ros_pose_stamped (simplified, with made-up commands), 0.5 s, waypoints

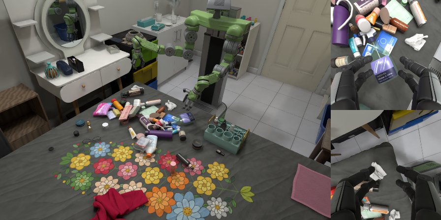R 391 -564 195, 0 0 -100, -94 33 0, 47, tips 19 -32 146, 18 31 146, -18 32 147, -18 -32 146. L 590 120 170, 14 -39 -91, -85 -52 9, 61, tips 18 39 147, 18 -38 147, -18 -38 147, -18 38 147. Base. Camera 1760 779 1163, -64 -46 -62, -61 79 3
right_pose: {position: {x: 0.3906, y: -0.5642, z: 0.1946}, orientation: {x: -0.579, y: 0.815, z: 0.000, w: 0.001}}
right_gripper: {position: 0.0470}
right_thumb: {thumb_x: 0.0185, thumb_y: -0.0317, thumb_z: 0.1464}
right_index: {index_x: 0.0184, index_y: 0.0313, index_z: 0.1464}
right_middle: {middle_x: -0.0184, middle_y: 0.0316, middle_z: 0.1467}
right_ring: {ring_x: -0.0184, ring_y: -0.0322, ring_z: 0.1464}
left_pose: {position: {x: 0.5903, y: 0.1196, z: 0.1704}, orientation: {x: 0.856, y: -0.472, z: 0.160, w: 0.141}}
left_gripper: {position: 0.0608}
left_thumb: {thumb_x: 0.0182, thumb_y: 0.0385, thumb_z: 0.1468}
left_index: {index_x: 0.0184, index_y: -0.0383, index_z: 0.1468}
left_middle: {middle_x: -0.0184, middle_y: -0.0385, middle_z: 0.1467}
left_ring: {ring_x: -0.0184, ring_y: 0.0381, ring_z: 0.1466}
base: {forward: 0.0000, left: 0.0000, turn_left: 0.000}

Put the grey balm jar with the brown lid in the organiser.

right_pose: {position: {x: 0.3906, y: -0.5641, z: 0.1946}, orientation: {x: -0.579, y: 0.815, z: 0.000, w: 0.001}}
right_thumb: {thumb_x: 0.0185, thumb_y: -0.0320, thumb_z: 0.1463}
right_index: {index_x: 0.0184, index_y: 0.0311, index_z: 0.1464}
right_middle: {middle_x: -0.0184, middle_y: 0.0317, middle_z: 0.1466}
right_ring: {ring_x: -0.0184, ring_y: -0.0325, ring_z: 0.1463}
left_pose: {position: {x: 0.5970, y: 0.0945, z: 0.1624}, orientation: {x: 0.901, y: -0.393, z: 0.117, w: 0.140}}
left_gripper: {position: 0.0604}
left_thumb: {thumb_x: 0.0182, thumb_y: 0.0388, thumb_z: 0.1469}
left_index: {index_x: 0.0184, index_y: -0.0386, index_z: 0.1468}
left_middle: {middle_x: -0.0184, middle_y: -0.0388, middle_z: 0.1468}
left_ring: {ring_x: -0.0184, ring_y: 0.0385, ring_z: 0.1466}
base: {forward: -0.0003, left: 0.0001, turn_left: -0.001}
